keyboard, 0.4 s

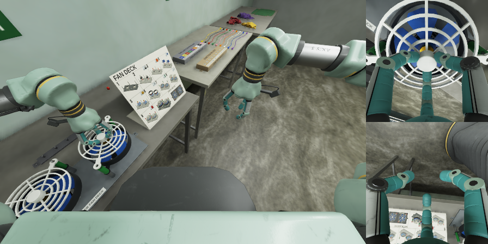R 225 375 359, 0 100 0, -81 0 -59, 50, tips 0 -33 147, 29 17 147, -29 16 147. L -336 430 263, 0 100 0, -67 0 74, 29, tips 0 22 145, 20 -11 145, -20 -11 146. Base. Head 0 52. Camera 584, 0 79 62, 100 0 0

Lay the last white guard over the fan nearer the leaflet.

R> x1 L> a1 f11 x15
